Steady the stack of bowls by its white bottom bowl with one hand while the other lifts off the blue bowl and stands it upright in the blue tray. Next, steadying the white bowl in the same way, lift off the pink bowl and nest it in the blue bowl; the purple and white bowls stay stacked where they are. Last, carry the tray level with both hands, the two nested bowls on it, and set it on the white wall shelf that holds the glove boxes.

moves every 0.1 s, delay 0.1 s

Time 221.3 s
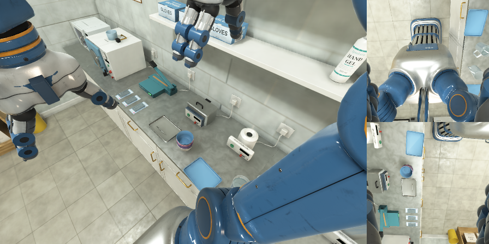C550 R513533327500600500427500432115t500428616i515570617m485570617e542519267 L451554296500600500573500568114t500572616i515429617m485429617e449518221

hold
R500501500 L500501500
R500504500e500505500 L500504500e500505500
R500509499e500510500 L500509500e500510500
R500513499e500514500 L500513499e500514500
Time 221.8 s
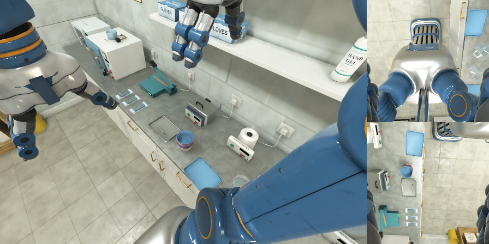C550 R513534327500600500427500432115t500428616i515570617m485570617e542518267 L451555296500600500573500568114t500572616i515429617m485429617e449518221

R500517500e500517500 L500517499e500517500
R501521500e500520499 L501521500e500520500
R501524500e501521498 L501524500e500521499
R500524500e501521498 L500525500e499520499
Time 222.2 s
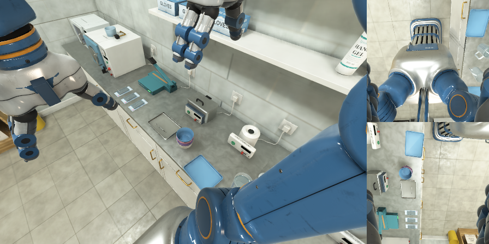C550 R513534327500600500427500432115t500428616i515570617m485570617e542518267 L451555296500600500573500568114t500572616i515429617m485429617e449517221

R500521500e500520499 L500521500e499520499
R500519500e500520500 L500519500e500520500
R500520500e500520500 L500519500e500520500
R500521500e500520500 L500520500e500520500
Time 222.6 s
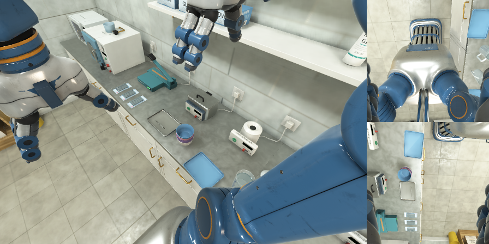C550 R513535327500600500427500432115t500428616i515570617m485570617e543518267 L451556296500600500573500568114t500572616i515429617m485429617e449517221

R500519500e500520500 L500519500e500520500
R500519499e500520500 L500520499e500520500
R501519499e500520500 L500520499e500520500
R501520500e500520500 L500520500e500520500
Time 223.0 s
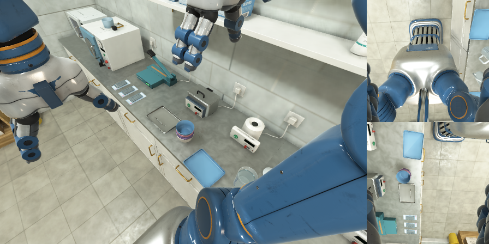C550 R513535327500600500427500432115t500428616i515570617m485570617e543518266 L451556296500600500573500568114t500572616i515429617m485429617e449517221

R500520500e500520500 L500519500e500520500
R500519500e500520501 L500519500e501520500
R500519500e500520500 L500520500e500520500
R500519500e500520500 L501519500e500520500
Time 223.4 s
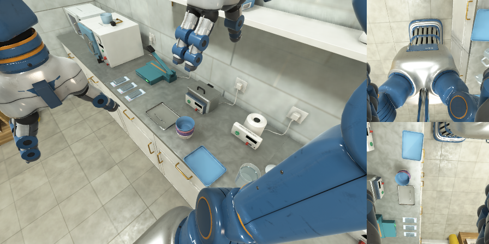C550 R513535327500600500427500432115t500428616i515570617m485570617e543518267 L451556296500600500573500568114t500572616i515429617m485429617e449517221

R500520499e500520500 L500519500e500520500
R500520499e500520500 L500520500e500520500
R500520500e500520500 L500520500e500520500
R500519500e500520500 L500519499e500520500
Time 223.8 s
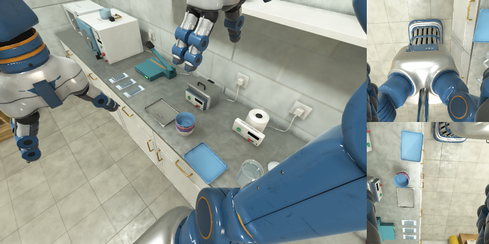C550 R513535326500600500427500432115t500428616i515570617m485570617e543518266 L451556297500600500573500568114t500572616i515429617m485429617e449517221

R500520500e500520500 L500520499e500520500
R500520500e500520500 L500520500e500520500
R501519500e500520500 L501519500e500520500
R501519500e500520500 L501519500e500520500
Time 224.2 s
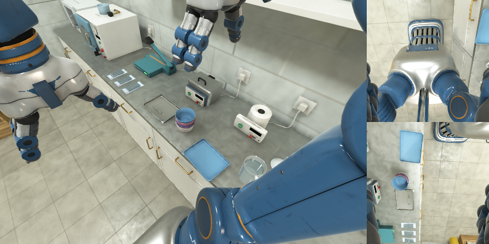C550 R513535327500600500427500432115t500428616i515570617m485570617e543518267 L451556296500600500573500568114t500572616i515429617m485429617e449517221

R500519500e500520500 L500519500e500520500
R500517500e500520501 L500518500e500520500
R500514500e499520503 L500514500e501520501
R500510500e499515503 L500510500e501515501
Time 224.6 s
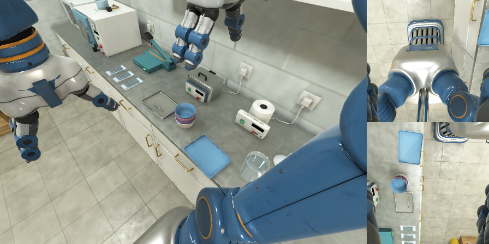C550 R513534327500600500427500432115t500428616i515570617m485570617e543518267 L451555296500600500573500568114t500572616i515429617m485429617e449517221

R500506499e500508501 L500505500e500508500
R500502499
L500501499
hold
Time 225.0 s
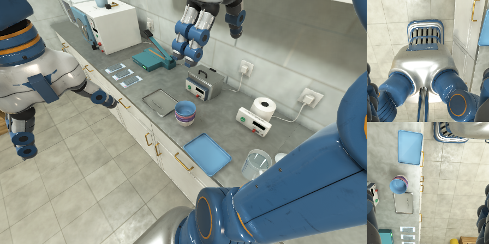C550 R513533327500600500427500432115t500428616i515570617m485570617e542519268 L451554296500600500573500568114t500572616i515429617m485429617e449518221

hold
hold
hold
Le507499500
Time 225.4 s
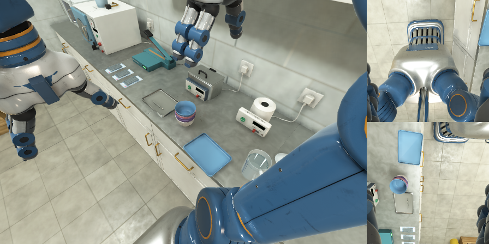C550 R513533327500600500427500432115t500428616i515570617m485570617e542519268 L451554296500600500573500568114t500572616i515429617m485429617e449518221

Le513498500
Le514499500
Le513499500
Le514500501
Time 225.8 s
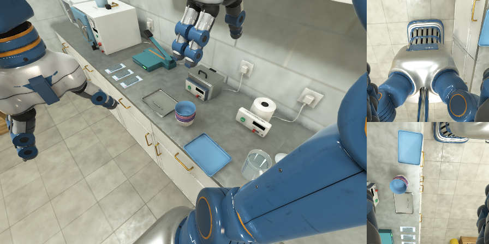C550 R513533327500600500427500432115t500428616i515570617m485570617e542519267 L451554296500600500573500568114t500572616i515429617m485429617e453518221

Le516500502
Le517500502
Le517500503
R500501500t500501500i500498500m500498500 Le518501503
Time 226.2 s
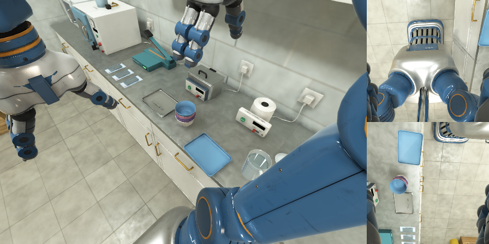C550 R513533327500600500427500432115t500428616i515570617m485570617e542519267 L451554296500600500573500568114t500572616i515429617m485429617e460518222

R501513502t500507500i500492500m500492500 L501505502503502501500
R503527505t500512500i500488500m500488500 L502512505506504502500
R504538507500501500500t500511499i500489499m500489499 L502518507509505503500
R505544509t500510499i500490499m500490499 L503522510511506504500
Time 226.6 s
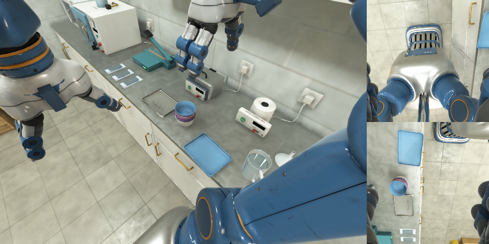C550 R514542328500600500427500432102t500437617i515561618m485561618e543519265 L451558298498600506576497565114t500572616i515429617m485429617e464518220

R505546509t500506500i500498500m500498500 L504527512513508504500
R505546509500501500500t500505501i500496501m500496501e500501493 L504530513515509505500
R505546509t500501500i500498500m500498500e498500496 L504530513516509505500
R505546509501501500500t500504500i500496500m500496500 L504530513516509505500
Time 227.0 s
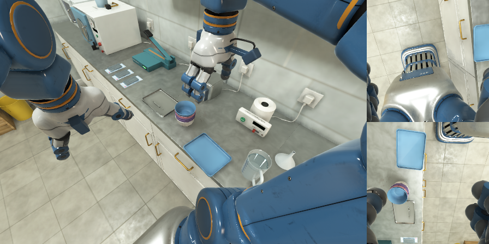C550 R516563332500600499426500433088t500445616i515555618m485555618e544520262 L453571303493596527584491554114t500572616i515429617m485429617e461517212

R505547509i500496499m500496499 L505531514516509505500e496500489
R505547509t500506500i500495500m500495500 L505531514516509505500
R506546510500501500500t500501500i500499500m500499500 L504531513516509505500
R505546509 L504531513516510505500
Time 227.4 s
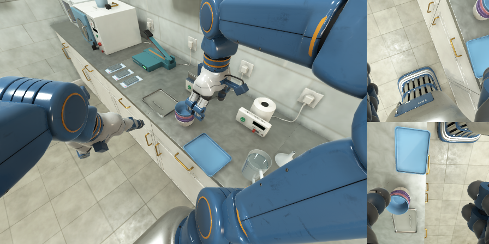C550 R518584337500600500425500434079t500449616i515551617m485551617e544520264 L455584309492586550591486539114t500572616i515429617m485429617e459517208

R505547509 L505531514516510505500
R505547509501501500500 L505531514516509505500
R505546510 L504531514516509506500
R505546510 L504531513516509506500
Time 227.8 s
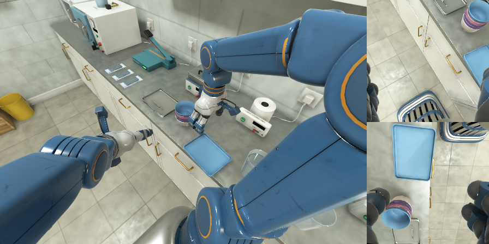C550 R520605341500600500424500435081t500448616i515551618m485551618e544520273 L457598315494571570597487522114t500572616i515429617m485429617e462517212

R505546509500501501500 L503532513515509505500
R505546509 L504532514515510505500
R506547509500501500500 L504532514516510505500
R505547509 L504532514516509504500
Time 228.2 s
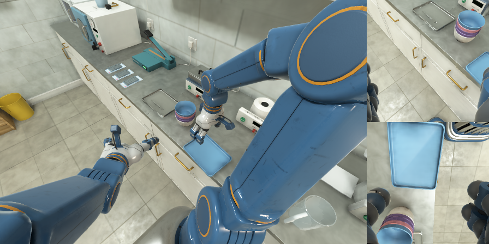C550 R523626345500600499423499436081t500448616i515551618m485551618e543521287 L459612321500553585600492505114t500572616i515429617m485429617e469520229

R505546509501501500500 L504532514515509504500
R505546509501501500500 L504532514515510505500
R505546509 L504532513515510505500e513550564
R505546510501501500500e500525541 L504531513515509504500e510554557
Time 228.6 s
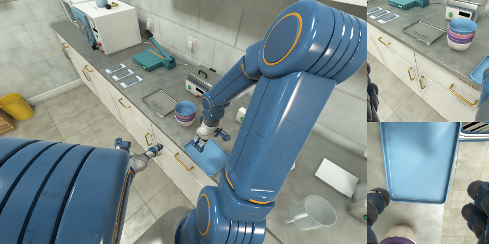C550 R525647349500600500423500437081t500448616i515551618m485551618e542528306 L460627328510533594599500490114t500572616i515429617m485429617e476534257

R505542509e500526536 L503526511514507504500
R504536506500501500500 L503521509511506503500
R503527504 L502515506508505502500
R502520504 L501510504506503502500
